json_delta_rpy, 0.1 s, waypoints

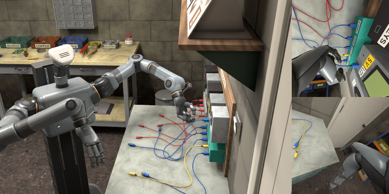R 503 -48 200, 0 0 -100, 100 0 0, 96, tips 17 -13 122, 29 106 123, 6 107 125, -18 107 121. L 540 494 210, 100 -3 -9, 9 15 98, 7, tips 18 -29 107, 25 -62 107, 6 -44 74, -13 -41 66. Base. Camera 1516 -446 1002, -74 49 -45, 56 82 -3

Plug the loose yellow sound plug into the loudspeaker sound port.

{"right": {"position": {"x": -0.3, "y": -0.8, "z": 0.4}, "rotation": {"roll": 0.0, "pitch": -0.1, "yaw": 0.0}}, "left": {"position": {"x": -22.7, "y": -12.5, "z": 11.9}, "rotation": {"roll": -0.4, "pitch": 3.5, "yaw": 4.0}, "grip": 0.06, "thumb": {"thumb_x": -0.3, "thumb_y": -1.4, "thumb_z": -0.7}, "index": {"index_x": 0.3, "index_y": 2.1, "index_z": -1.3}, "middle": {"middle_x": 0.0, "middle_y": 0.3, "middle_z": -1.1}, "ring": {"ring_x": 0.1, "ring_y": -0.2, "ring_z": -1.0}}}
